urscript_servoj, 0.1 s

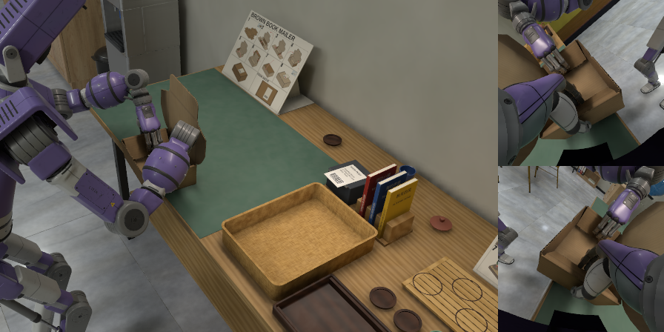R joints 55 21 -22 101 59 -99 -49, 463 -97 847, -1 -10 -99, 7 99 -10, 45, tips 15 21 124, 21 78 126, 4 82 125, -12 78 122. L joints 62 26 -29 94 68 -97 -57, 477 111 847, 0 10 -100, 7 99 10, 42, tips 15 -20 124, 21 -74 125, 4 -79 125, -12 -74 122. Torso joints 421. Base. Camera -107 -1296 1894, 47 64 -60, 82 -57 4
servoj([0.9633, 0.3633, -0.3867, 1.7655, 1.0241, -1.7362, -0.8538]) # right
rq_move(136) # right
set_thumb([0.015, 0.021, 0.124]) # right
set_index([0.021, 0.078, 0.126]) # right
set_middle([0.004, 0.082, 0.125]) # right
set_ring([-0.012, 0.078, 0.122]) # right
servoj([1.0764, 0.4533, -0.5035, 1.6445, 1.1818, -1.6847, -0.9862]) # left
rq_move(144) # left
set_thumb([0.015, -0.020, 0.124]) # left
set_index([0.021, -0.074, 0.125]) # left
set_middle([0.004, -0.079, 0.125]) # left
set_ring([-0.012, -0.074, 0.122]) # left
set_torso([0.421])
set_base([0.000, 0.000, 0.0000])

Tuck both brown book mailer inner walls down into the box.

servoj([0.9989, 0.3610, -0.4458, 1.7619, 0.9638, -1.7768, -0.8157]) # right
rq_move(157) # right
set_thumb([0.015, 0.026, 0.123]) # right
set_index([0.021, 0.074, 0.125]) # right
set_middle([0.004, 0.079, 0.125]) # right
set_ring([-0.012, 0.077, 0.122]) # right
servoj([1.1044, 0.4503, -0.5578, 1.6589, 1.1140, -1.7140, -0.9454]) # left
rq_move(164) # left
set_thumb([0.015, -0.025, 0.124]) # left
set_index([0.021, -0.070, 0.125]) # left
set_middle([0.004, -0.076, 0.125]) # left
set_ring([-0.012, -0.071, 0.122]) # left
